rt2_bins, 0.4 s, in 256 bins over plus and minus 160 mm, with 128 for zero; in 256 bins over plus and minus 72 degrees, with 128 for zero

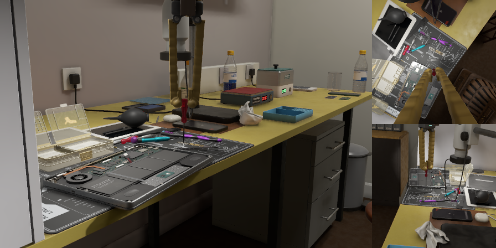R 773 -196 137, 3 -1 -100, -83 -56 -2, 12. Camera 305 569 274, 51 -84 -22, -86 -52 0

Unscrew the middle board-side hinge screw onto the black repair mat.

0 123 125 113 129 131 77 255
